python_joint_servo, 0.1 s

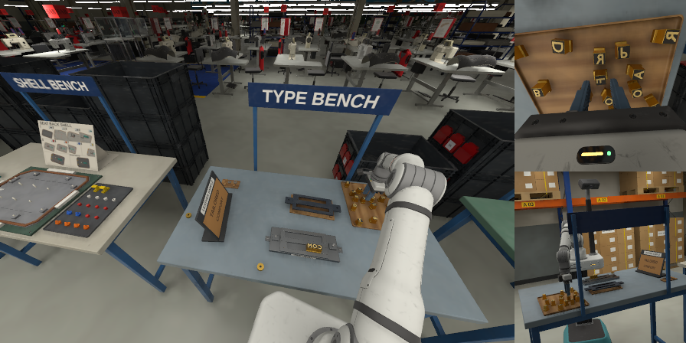R joints 9 62 58 0 60 -112, 762 -114 59, 0 0 -100, 97 23 0, 32. Torso joints 594. Base. Head 23 42. Camera 1 183 753, 68 29 -67, 39 -92 0
arm.servo_j([0.162, 1.090, 1.007, 0.003, 1.047, -1.963])
arm.gripper.move(0.032)
torso.move(0.594)
base.move(0.000, 0.000, 0.000)
head.move(0.400, 0.733)

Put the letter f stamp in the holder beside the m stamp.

arm.servo_j([0.161, 1.095, 1.007, 0.003, 1.043, -1.966])
